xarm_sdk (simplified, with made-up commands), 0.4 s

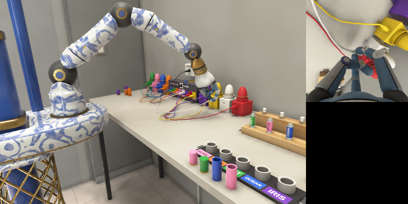R 666 -226 84, 42 -1 -91, 91 -1 42, 16, tips 0 28 103, 11 -1 143, -9 -1 143. Base. Camera -56 -975 360, 46 85 -26, 87 -49 -7
arm.set_servo_cartesian([666.1, -226.4, 84.1, 154.9, 0.5, 89.1])
arm.set_gripper_position(96)
arm.move_thumb(0.0, 28.3, 102.7)
arm.move_index(10.5, -1.1, 143.3)
arm.move_middle(-9.1, -1.5, 143.1)
base.move(0.0, 0.0, 0.0)

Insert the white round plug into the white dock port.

arm.set_servo_cartesian([688.8, -220.8, 53.1, 155.0, 0.5, 92.9])
arm.set_gripper_position(128)
arm.move_thumb(0.0, 28.2, 102.8)
arm.move_index(-12.4, -3.2, 129.4)
arm.move_middle(14.0, -3.9, 128.5)
base.move(-0.1, 0.2, 0.0)
